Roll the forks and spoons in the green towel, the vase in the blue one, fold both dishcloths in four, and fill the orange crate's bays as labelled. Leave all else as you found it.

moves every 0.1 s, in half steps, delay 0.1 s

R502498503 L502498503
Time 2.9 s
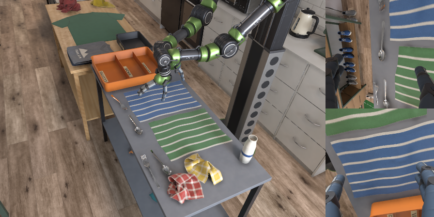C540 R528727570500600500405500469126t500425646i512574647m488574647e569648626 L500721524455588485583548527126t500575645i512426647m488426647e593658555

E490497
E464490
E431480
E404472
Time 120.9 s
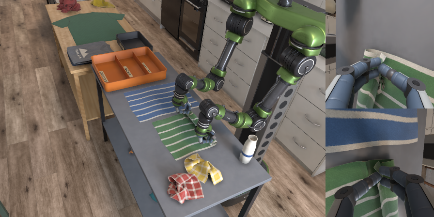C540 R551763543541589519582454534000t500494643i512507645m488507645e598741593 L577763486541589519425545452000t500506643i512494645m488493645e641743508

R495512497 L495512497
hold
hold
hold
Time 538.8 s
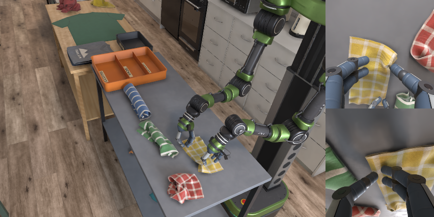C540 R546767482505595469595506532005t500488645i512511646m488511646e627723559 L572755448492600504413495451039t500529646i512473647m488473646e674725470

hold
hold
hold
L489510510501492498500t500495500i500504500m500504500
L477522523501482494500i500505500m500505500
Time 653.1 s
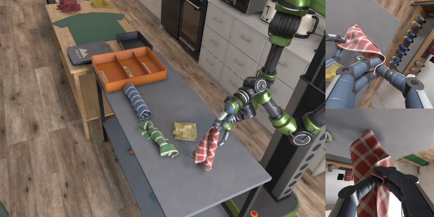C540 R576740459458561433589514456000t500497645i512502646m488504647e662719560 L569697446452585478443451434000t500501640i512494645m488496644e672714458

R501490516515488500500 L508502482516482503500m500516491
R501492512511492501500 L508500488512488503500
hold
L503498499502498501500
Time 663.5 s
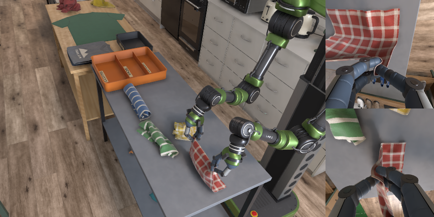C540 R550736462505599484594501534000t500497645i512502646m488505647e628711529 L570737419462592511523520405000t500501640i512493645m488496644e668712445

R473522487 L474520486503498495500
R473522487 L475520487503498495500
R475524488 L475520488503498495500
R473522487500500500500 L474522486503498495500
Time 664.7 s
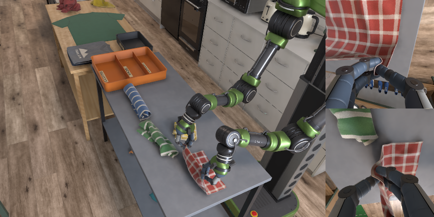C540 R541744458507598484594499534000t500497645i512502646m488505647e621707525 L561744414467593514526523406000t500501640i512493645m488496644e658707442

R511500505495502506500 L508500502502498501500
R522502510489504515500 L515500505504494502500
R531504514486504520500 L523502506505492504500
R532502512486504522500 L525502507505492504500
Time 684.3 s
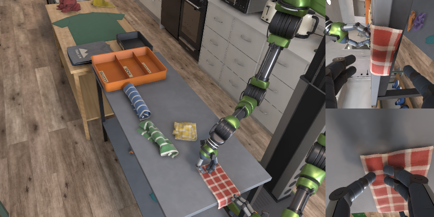C540 R568767442502598482594504533013t500484645i512514647m488514647e637713526 L596775399435513574506599488087t500553645i512448647m488449647e678710420

L486502535
L486502535
L486500535
L486498535
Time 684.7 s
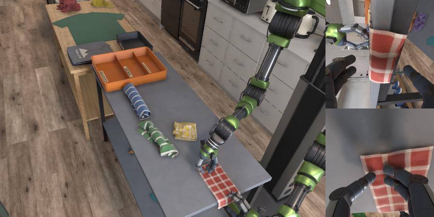C540 R568767442502598482594504533013t500484645i512514647m488514647e637713526 L593776404435513575506599487087t500553645i512448647m488449647e678711423

L488496532
L489492528t500497500i500503500m500502500
L493486521t500491500i500506500m500506500
L496482514t500497500i500502500m500503500
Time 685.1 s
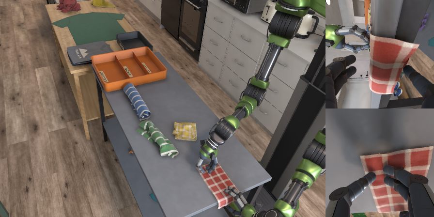C540 R568767442502598482594504533013t500484645i512514647m488514647e637713526 L591776409435513574506599488085t500551645i512450647m488450647e679713426

L498480504m500500499
L503480499t500490500i500508500m500507500
L506482492t500479498i500516499m500515499
L509486484t500475496i500519498m500519499
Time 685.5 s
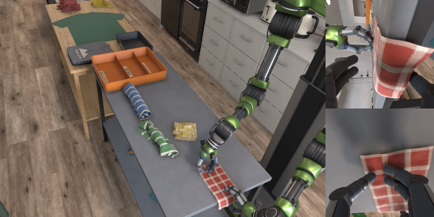C540 R568767442502598482594504533013t500484645i512514647m488514647e637713526 L590772410435513574506599487072t500544646i512455647m488455647e681713428

L511490481t500501500i500501500m500502500
L510488478t500502501i500499501m500500501
R501498503 L512486479t500502501i500497501
L509488484t500500501i500503500m500503500
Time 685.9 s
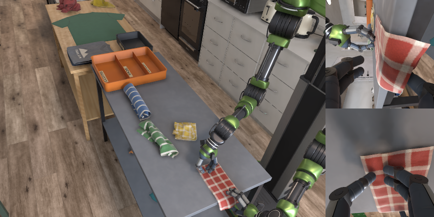C540 R568767442502598482594504533013t500484645i512515647m488514647e637713526 L592771406435513574506599488058t500538645i512463647m488464647e681713427

L507488490t500493499i500506499m500506499
L503486493t500492499i500506499m500506499
L504486495t500495500i500505500m500504500
L504486495t500496500i500503500m500503500
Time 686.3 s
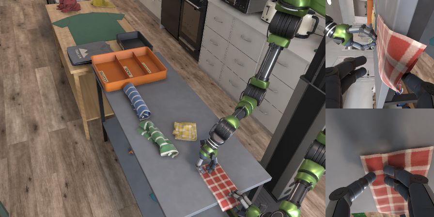C540 R568767442502598482594504533013t500484645i512515647m488514647e637713526 L593769404435513574506599488046t500532645i512469646m488469646e681713426

L504486495t500486497i500511498m500511498
L504488495t500498500i500501500m500501500
Lt500488497i500509498m500509498
Lt500503501i500499501m500499501
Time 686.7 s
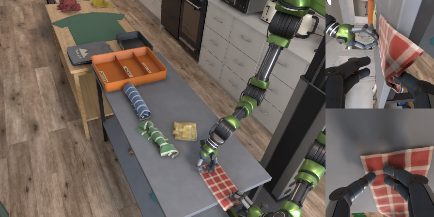C540 R568767442502598482594504533013t500484645i512515647m488514647e637713526 L594767403435513574506599488033t500525644i512475645m488475646e681713426

Lt500503501i500499501m500499501
hold
hold
hold
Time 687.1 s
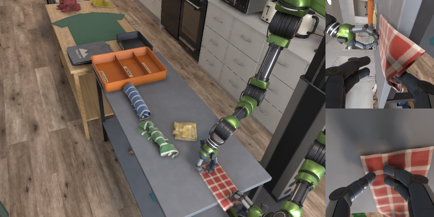C540 R568767442502598482594504533013t500484645i512515647m488514647e637713526 L594767403435513574506599488035t500527645i512474646m488475646e681713426

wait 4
L501500503t500498500i500502500m500502500
L501502503t500497500m500503500
L501504503t500487496i500510497m500510497
L501504503t500496500i500504500m500504500
L501504503t500497501i500503501m500503501
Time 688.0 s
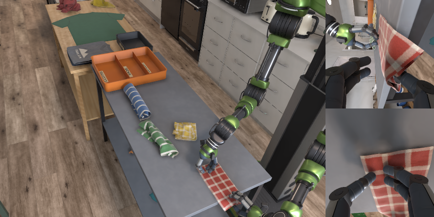C540 R568767442502598482594504533013t500484645i512515647m488514647e637713526 L594767403435513575506599488028t500523645i512477646m488478646e681713426

L501504503t500500502i500501502m500502502
L501504503t500497501i500503501m500504501
L501504503t500496500i500505500m500505500
L501504503t500495500i500505500m500505500
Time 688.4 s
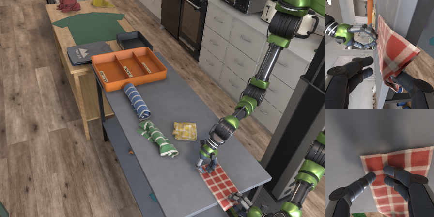C540 R568767442502598482594504533013t500484645i512515647m488514647e637713526 L594768403435513575506599488021t500519645i512481647m488482647e681713426

L501506503t500495500i500505500m500506500
L501506503t500495500i500505500m500505500
L502504501t500496499i500504499m500504499
L502502501t500487495i500511496m500511496
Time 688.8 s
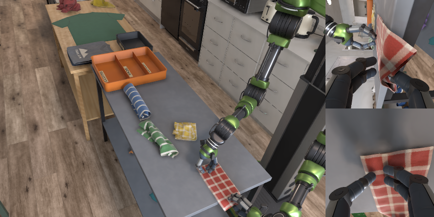C540 R568767442502598482594504533013t500484645i512515647m488514647e637713526 L594770403435513575506599488009t500513645i512487647m488488647e681712425

Lt500496499i500504499m500504499
Lt500492496i500507497m500508497
Lt500487494i500510496m500511495
Lt500478487i500518491m500519490
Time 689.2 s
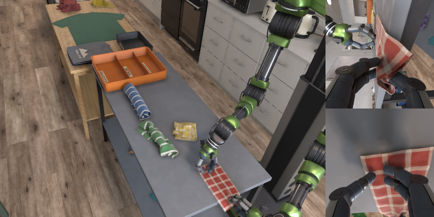C540 R568767442502598482594504533013t500484645i512515647m488514647e637713526 L594770402435513575506599488000t500507643i512493645m488493645e681712425

L501500503t500477485i500519490m500520489
Lt500477485
Lm500520489
hold
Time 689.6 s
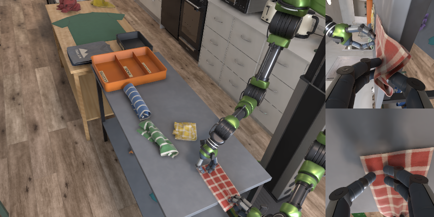C540 R568767442502598482594504533013t500484645i512515647m488514647e637713526 L594770403435513575506599488000t500505642i512495644m488494645e680712425

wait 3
R500488504 L500488504495500497500
R497478505 L499478506489500495500
R493468510 L496470509484500492500
R490466517t500497500i500503500m500503500 L495468511482500492500
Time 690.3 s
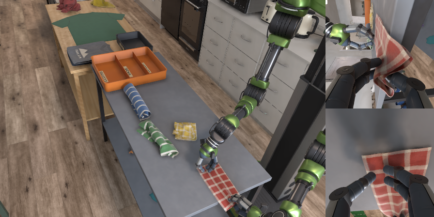C540 R568765442502598482594504533013t500484645i512515647m488514647e637713526 L594769403435517574508598484000t500505642i512495644m488494645e681713426

R484462530 L497468512480498491500
R478462543t500497500i500503500m500504500 L496468514479498493500
R471460555500502500500t500495500i500505500m500505500 L495470515477498492500
R466460564t500497500i500504500 L494470517476498491500
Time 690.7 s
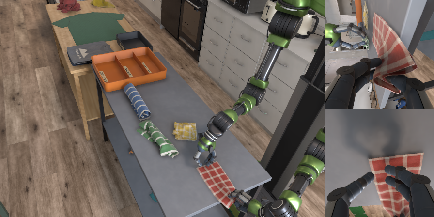C540 R565759447502598482594504533020t500481646i512518647m488518647e637714528 L593763405436530570513595472000t500505642i512495644m488494645e684715432

R465458567501504498500t500494500i500506500m500506500 L494470517475498488500
R465456567t500497500i500503500m500503500 L494470517475498488500
R463458567500504500500t500493500i500507500m500507500 L493470519475498488500
R463462567500504500500t500497500i500503500m500503500 L492472518476498491500
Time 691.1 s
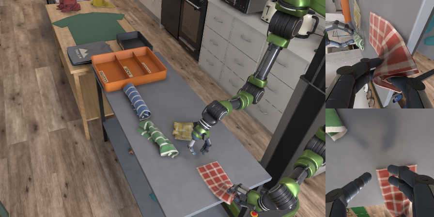C540 R558751459503598482595503531030t500476646i512523647m488523647e636714532 L592759407437545563520588457000t500505642i512495644m488494645e687717437

R462470568500506500500t500493500i500507500m500507500 L493474519476498491500
R461474570501506498500t500497500i500503500m500503500 L493478521476498491500
R461480570501508498500t500494500i500507500m500506500 L492480523476498491500
R459482569501508498500t500497500i500503500m500503500 L492482523476498491500
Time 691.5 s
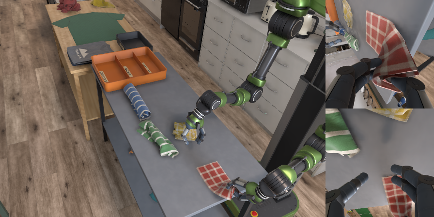C540 R551746471502598481596503528042t500470646i512529647m488529647e634715535 L590755410440558555526579445000t500505642i512495644m488494645e688717441

R460484568501508498500t500494500i500506500m500506500 L492482523476498491500
R460484568501508498500t500497500i500503500m500503500 L491482524476498489500
R462486568501508498500t500494500i500506500m500506500 L489482524476500489500
R462486568501510498500t500497500i500503500m500504500 L489484524476500491500
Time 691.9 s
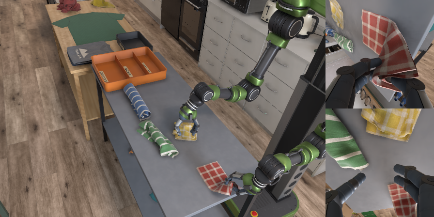C540 R544743483503598481597501523052t500465646i512534647m488534647e632714538 L588752414443569544531568434000t500505642i512495644m488494645e688718443

R460486568500510500500t500494500i500506500m500507500 L489484524476500491500
R460486568500510500500t500497500i500504500m500504500 L491486524476498491500
R460488568501510498500t500494500i500507500m500506500 L490488526474498490500
R460490568501510498500t500496500i500504500m500503500 L489490528472498489500
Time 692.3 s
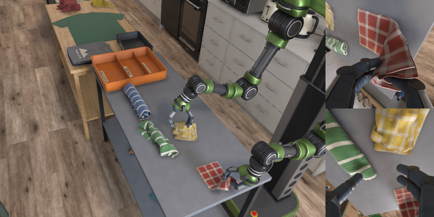C540 R537741495502598481599501517063t500460646i512539647m488540647e629714540 L586750418447578533535555425000t500504642i512495644m488494645e687718445

R460492568501512498500t500493500i500506500m500506500 L488492532472500489500
R460494568501512498500t500496500 L488494532470500488500
R459496565501512498500t500494500i500506500m500507500 L488496532470500488500
R459496565501512498500 L488498532470498488500
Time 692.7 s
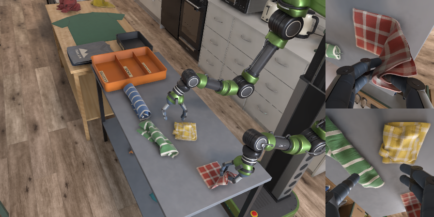C540 R529740507503598481599499510075t500453646i512545647m488545647e625713542 L584749423453586517539538416000t500504642i512495644m488494645e685717447

R459496565501512498500t500494500i500506500m500506500 L488496532469498490500
R463494562501512498500 L488496532471500491500
R476496544 L492496523481500493500
Rm500501499 L498498510491500496500
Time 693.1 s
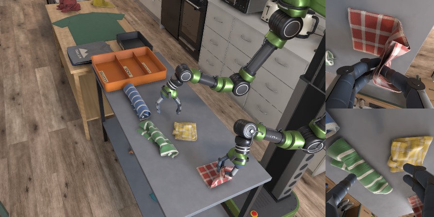C540 R522740518503598481600497503087t500447646i512551647m488551647e619711545 L582749428458591501541520411000t500504642i512495644m488494645e682717450

R500498504502502501500
R503498499
hold
hold
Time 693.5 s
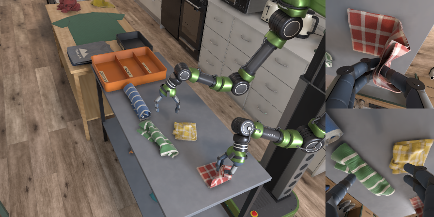C540 R521740520503598482600498502088t500447646i512552647m488552646e618710545 L581749428460591499542517411000t500504642i512495644m488494645e680716451

hold
R503498499 L503500499
R503498497
L503500497
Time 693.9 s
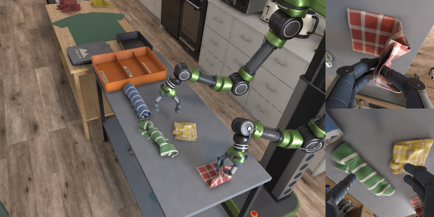C540 R521740519503598482600498501088t500447646i512552647m488552646e618710545 L581749428460591499542517411000t500504642i512495644m488494645e680716451

hold
hold
hold
L497502512489500495500
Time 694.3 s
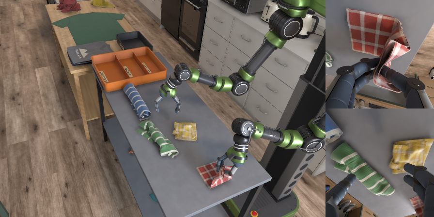C540 R521740519503598482600498501088t500447646i512552647m488552646e618710545 L582749428459591499542517411000t500504642i512495644m488494645e680717451

L494506523480500491500
L489508533473500487500
L490510535471500487500
L489512534471500487500
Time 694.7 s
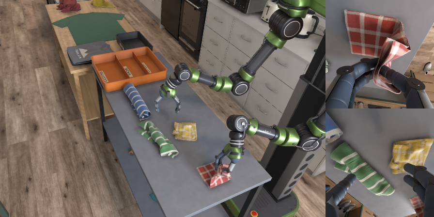C540 R521740519503598482600498501088t500447646i512552647m488552646e618710545 L580750432465593488542504410000t500504642i512495644m488494645e678716452

L489512533473500487500
L490516531473500487500t500479487
L491518529475500488500
L491520529475500488500
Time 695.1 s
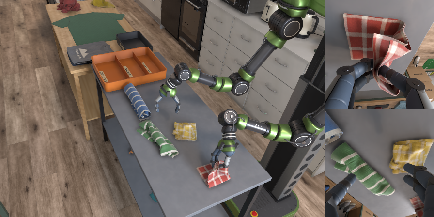C540 R521740519503598482600498502088t500447646i512552647m488552646e618710545 L578753437472592472542485410000t500504642i512495644m488494645e672714456

L490522526475500488500
L490522526475500488500
L494524523476500489500
L494522522478500490500
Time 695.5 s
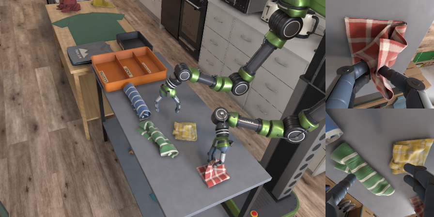C540 R521740519503598482600498501088t500447646i512552647m488552646e618710545 L576757442479588457540468414000t500504642i512495644m488494645e666711461

L494522517480500491500
L495522515482500492500
L496522514484500492500
L497522512484500492500
